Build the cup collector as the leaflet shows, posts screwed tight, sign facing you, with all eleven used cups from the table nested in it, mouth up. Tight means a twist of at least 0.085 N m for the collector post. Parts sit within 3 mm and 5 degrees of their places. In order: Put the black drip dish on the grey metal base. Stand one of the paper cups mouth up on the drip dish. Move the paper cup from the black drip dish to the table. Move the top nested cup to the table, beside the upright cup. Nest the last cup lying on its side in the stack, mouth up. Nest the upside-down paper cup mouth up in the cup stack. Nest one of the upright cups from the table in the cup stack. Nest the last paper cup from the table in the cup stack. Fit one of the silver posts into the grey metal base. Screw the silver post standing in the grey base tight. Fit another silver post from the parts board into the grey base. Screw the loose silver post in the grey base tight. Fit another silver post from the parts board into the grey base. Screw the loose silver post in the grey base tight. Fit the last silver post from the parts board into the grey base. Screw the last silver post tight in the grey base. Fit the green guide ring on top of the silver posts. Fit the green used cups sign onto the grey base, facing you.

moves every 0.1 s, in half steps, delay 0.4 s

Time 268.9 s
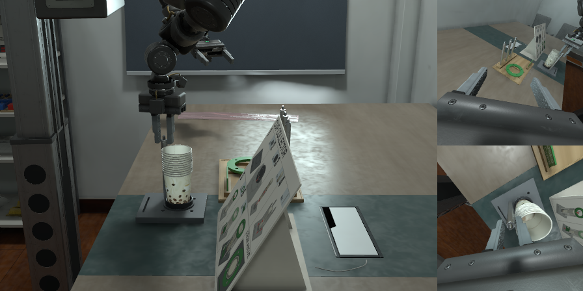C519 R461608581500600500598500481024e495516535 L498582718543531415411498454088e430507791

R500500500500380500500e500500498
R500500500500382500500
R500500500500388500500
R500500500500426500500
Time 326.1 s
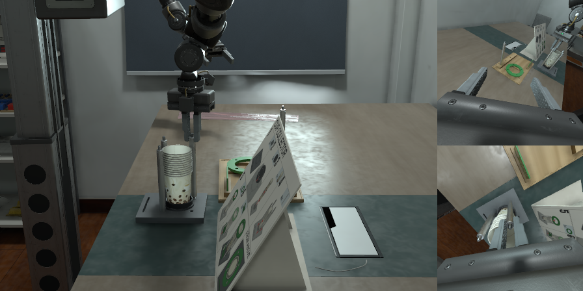C519 R479607580500600500595500470015e496505530 L498582718543531415411498454088e430507791

R500502498
R500506498500506500500
R498506498500538500500
R496502499500574500500
R496502499500596500500e499504504
R496502501500600500500
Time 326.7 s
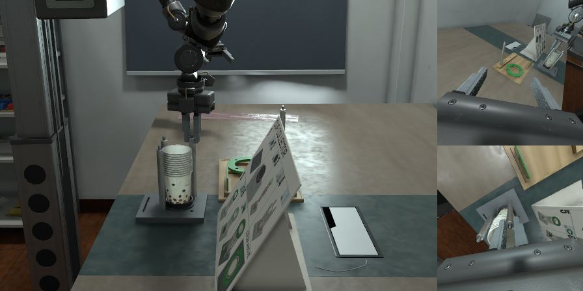C519 R479608580500600500595500470015e496506530 L498582718543531415411498454088e430507791

R496502501500600500500
R495502503500600500500
R495502503500600502500
R495502505500600502500
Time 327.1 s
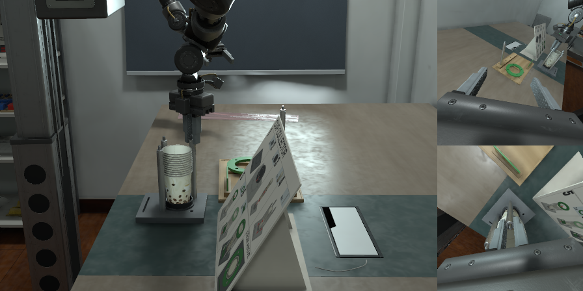C519 R479608580500600500574500433015e496507529 L498582718543531415411498454088e430507791

R495502505500600500500
R495502505502602500500e496508499
R495502505502602500500
R496502507502602502500
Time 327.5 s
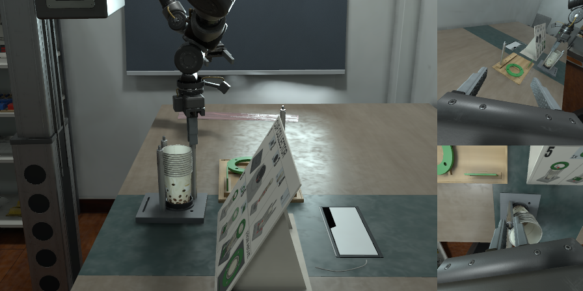C519 R479608580500600500514500401015e495508529 L498582718543531415411498454088e430507791

R496502507502602500500
R498502508502600500500e496508497
R499502506502602500500e496506497
R499502506502602500500
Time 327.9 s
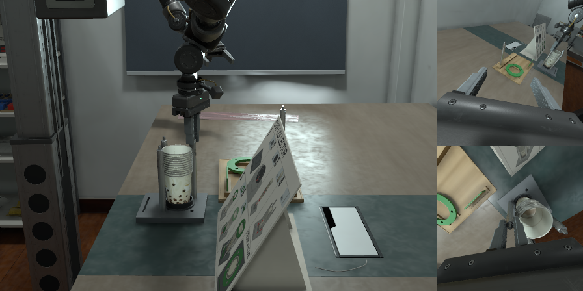C519 R479608580501600499447500415015e494509529 L498582718543531415411498454088e430507791

R501502506502600500500
R501502506502600500500
R501502504502600500500e495506493
R503502505502602498500
